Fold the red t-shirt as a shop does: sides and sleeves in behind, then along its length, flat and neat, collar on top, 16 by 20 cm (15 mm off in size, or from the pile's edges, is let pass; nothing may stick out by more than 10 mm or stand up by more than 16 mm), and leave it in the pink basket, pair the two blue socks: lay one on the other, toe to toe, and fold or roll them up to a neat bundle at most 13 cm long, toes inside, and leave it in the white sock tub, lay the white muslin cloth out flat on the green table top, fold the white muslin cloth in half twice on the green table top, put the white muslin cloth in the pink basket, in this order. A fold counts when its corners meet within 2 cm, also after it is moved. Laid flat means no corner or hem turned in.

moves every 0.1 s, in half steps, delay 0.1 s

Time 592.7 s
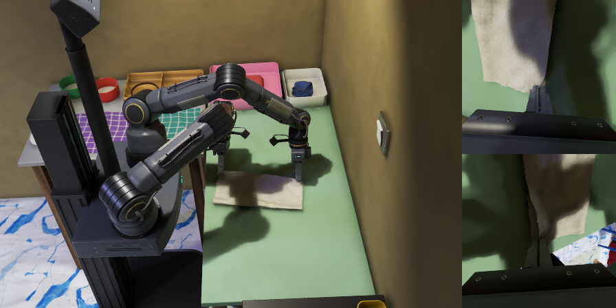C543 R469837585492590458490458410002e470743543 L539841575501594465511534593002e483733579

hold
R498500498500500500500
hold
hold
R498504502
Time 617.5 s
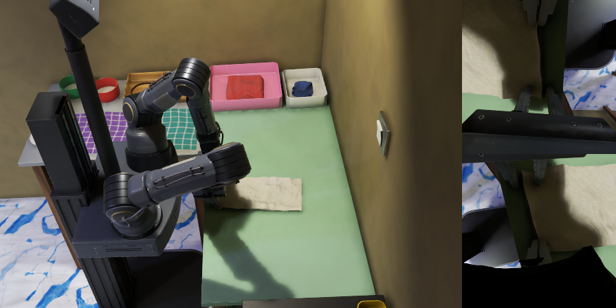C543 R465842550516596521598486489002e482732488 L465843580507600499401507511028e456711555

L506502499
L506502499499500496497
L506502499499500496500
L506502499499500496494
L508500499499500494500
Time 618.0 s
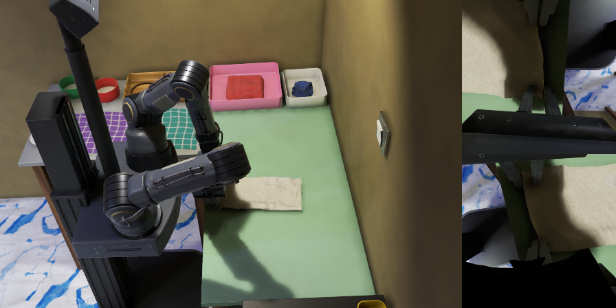C543 R465842550516596521598486489002e482732488 L466843580509600499401509511013e455712552

L506500499
L502502500
hold
hold
L500502500500500498496
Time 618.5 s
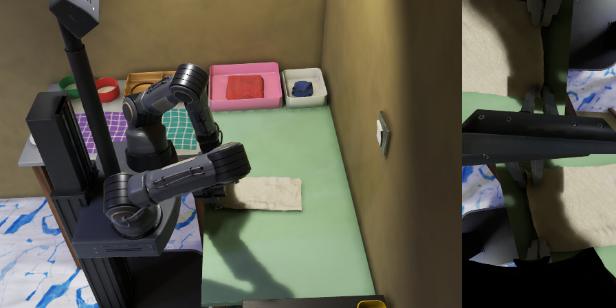C543 R465842550516596521598486489002e482732488 L467843579511599499401511511013e455713551

L502502500
L504502499501500496500
L506502499499500494490
L504500501
hold
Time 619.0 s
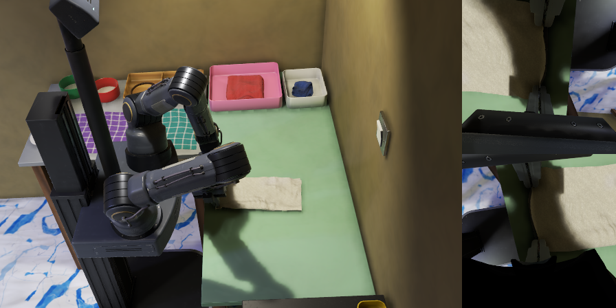C543 R465842550516596521598486489002e482732488 L468843579514599498402514511002e454714548

L500502502500500498500
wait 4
L498502500
hold
hold
L498498500
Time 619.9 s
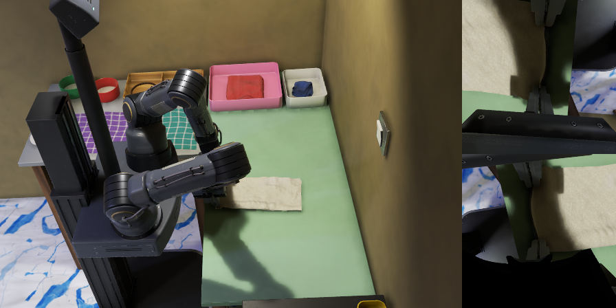C543 R465842550516596521598486489002e482732488 L468843579515599499402515512002e453714547

R498496502 L498492500500500502500
R502484500499500504500 L498482500497500506500
R504472499497500508500 L500472500494500509500
R508468501497500508500 L502468498494500511500
R508470501499500508500 L511470498e504448613
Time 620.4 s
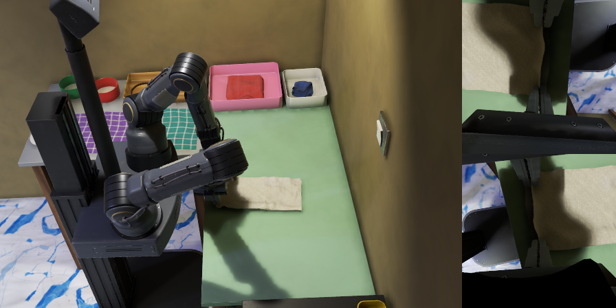C543 R466838550512597519599490489002e479726487 L468838579509600495401509511002e455704565

R508472501499500506500 L514470499497500504500e489466563
R504478499499500504500 L506478499497500504500e486482522
R502488500500500502500 L500488500499500504500e493492505
Le498500500
hold
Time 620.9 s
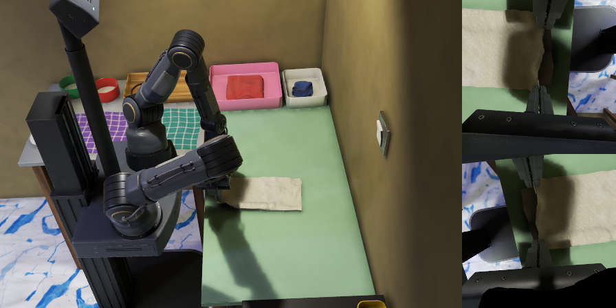C543 R468833551509598519599493489002e477722485 L471834579506600494401507511002e453699573

hold
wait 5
L500500500
R504500501 L504500501 B497500500
R510500500 L510500500 B494500500
R514500499 L514498501 B491500500
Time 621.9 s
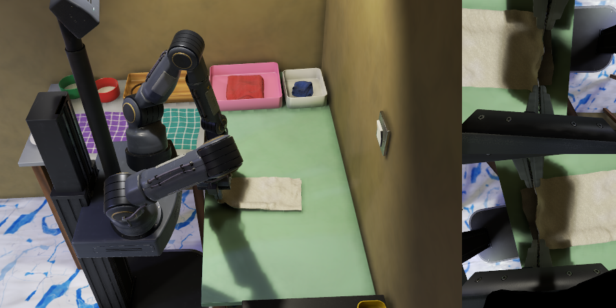C543 R468834551509598519599493489002e476723484 L471834579506600494401506511002e452699572

R518498499 L520498500 B489500500
R524500500 L527500499 B487500500
R526498501 L527500499 B486500500
R529500499 L526498501 B485500500
R529498499 L528500501 B485500500
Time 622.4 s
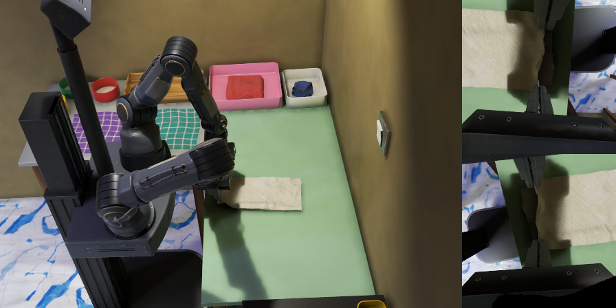C543 R467834551509598519599493489002e470724482 L471834579506600494401506511002e446702567

R526500501 L527500499 B485500499
R524498500 L525498498 B486500499
R520500500 L520498500 B488500500
R516498499 L516498501 B491500500
R512500500 L512500500 B493500500
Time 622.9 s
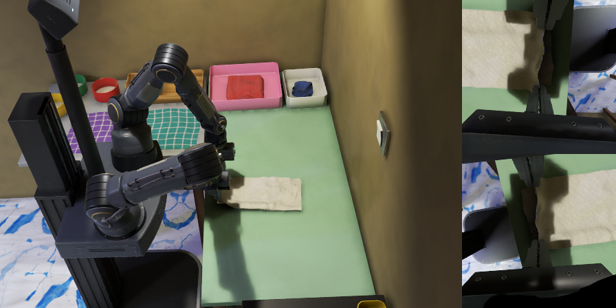C543 R467834550509598519599493489002e463725480 L470834579506600494401506511002e440704563

L506500501
R500498500
hold
hold
hold
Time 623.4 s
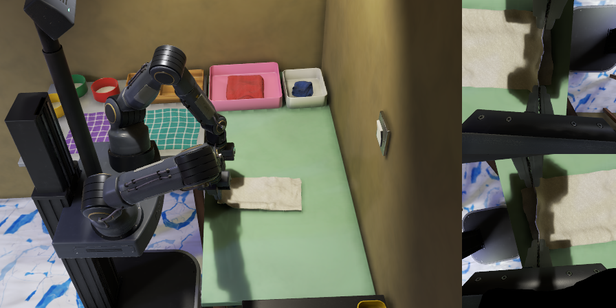C543 R467834550509598519599493489002e463725480 L470834579506600494401506511002e440704563

R494508499498500500500 L494508501
R492518499496500499500 L491516503502500498500
R490526500494500501500 L491522504
R490526500494500501500 L491522503
R492524501 L492524501
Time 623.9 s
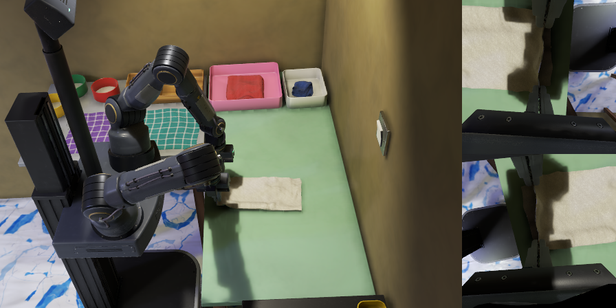C543 R466838550509598516599493489002e464727484 L469837579506600495401507511002e443706566

R492522501 L492522501
R494514501 L494514501
hold
hold
hold
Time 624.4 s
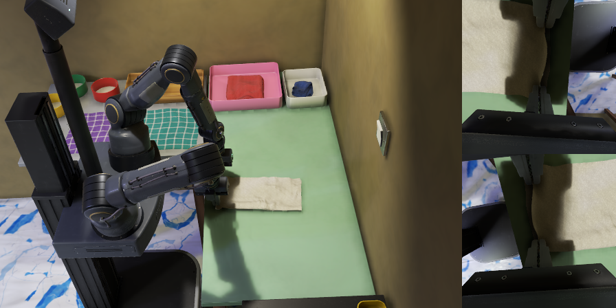C543 R465841550509599515599493489002e466729486 L468841579506600495401507511002e446708569

L497498493503500505500
L496498487506500509500
L497502485
L498506489503500505500
L499506496
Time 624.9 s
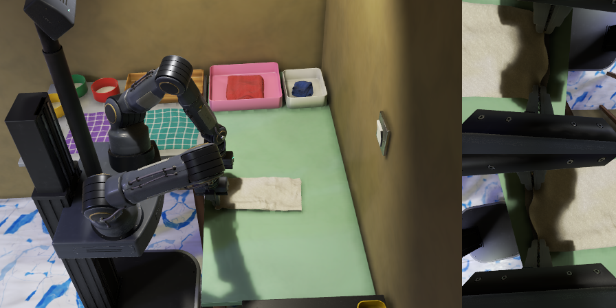C543 R465841550509599515599493489002e466729486 L468842577502600498401502511002e444711558

hold
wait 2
L498500500
L498502500
L500504500
L500504500
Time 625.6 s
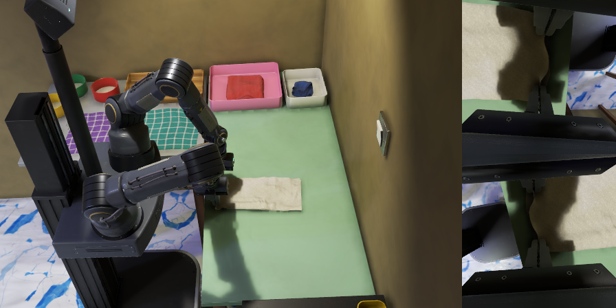C543 R465841550509599515599493489002e466729486 L468843576501600499401501511002e444712557

L498504500
hold
L498502500
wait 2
R499498496501500506500 L494502501500500500507
R497498491500502510507 L492502501500500500514
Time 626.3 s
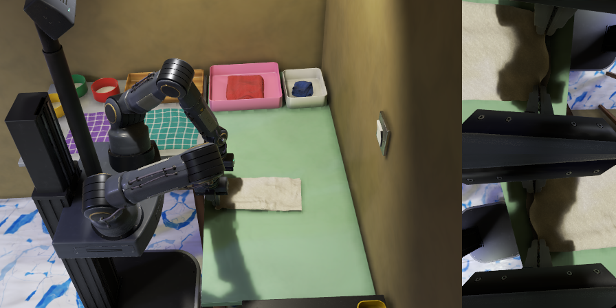C543 R465841550507599515599494489002e466729485 L468843577502600499401502511002e444712558

R500500490501502508500 L489502502
R497500491501500504514 L487502502500500500520
R493498495 L487502502
R490494500500500500506 L490502500500500500509
R489496502 L490502500
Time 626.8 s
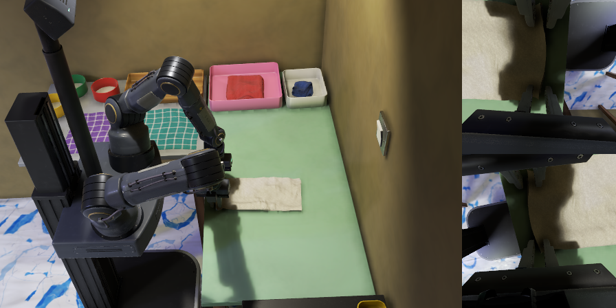C543 R464841548503599516599499488022e465730482 L466843577502600499401502511028e444711559

R491498503500500498506 L492502501
R492498501 L492502501
R492498501 L494502501
hold
hold
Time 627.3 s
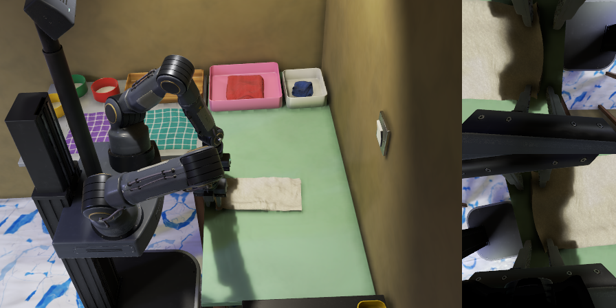C543 R462841549504599516599498488028e465729483 L465843577502600499401502511028e444711560

hold
R502500500498496502500
R506502501495492503500
R506504501495494503500
R502506500
R498506502
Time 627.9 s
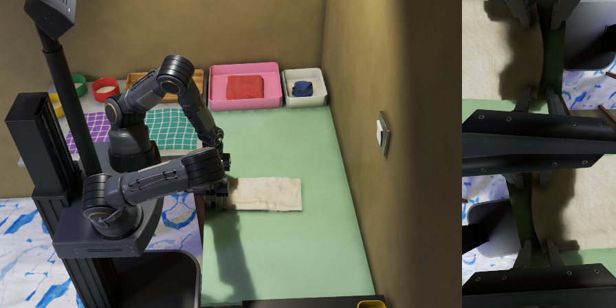C543 R464842549501599513600500492028e466731483 L465843577502600499401502511028e444711560

hold
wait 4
R498500500
R498502500
R498504500
hold
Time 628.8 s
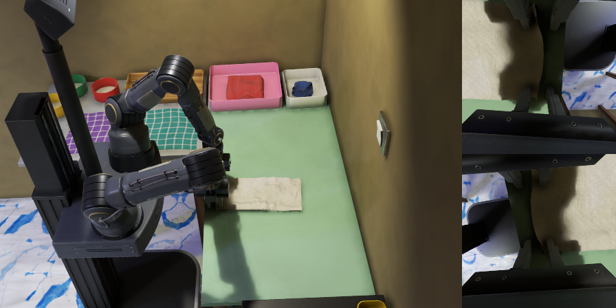C543 R463843549501599513600500492028e466731484 L465843577502600499401502511028e444711560

R500502502
hold
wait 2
R498502500500498502500 L494502501
R494502499 L492502501
R490502500 L488502500500498502500
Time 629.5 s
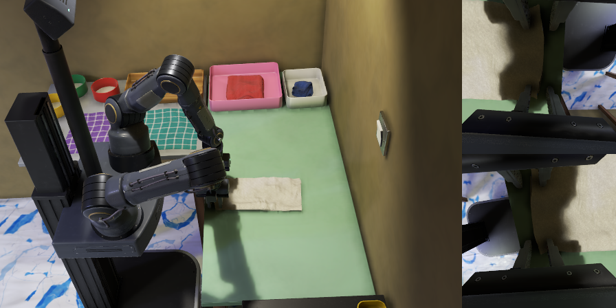C543 R463843549501599513600500493028e467732484 L464843577502600499401502511028e444711560

R484502499500498500500 L482502499500496502500
R480502498 L476502500500496502500
R478502500502496500500 L474502499500496502500
R478502500 L474502499500496502500
R478502500500496500500 L476502500500496502500
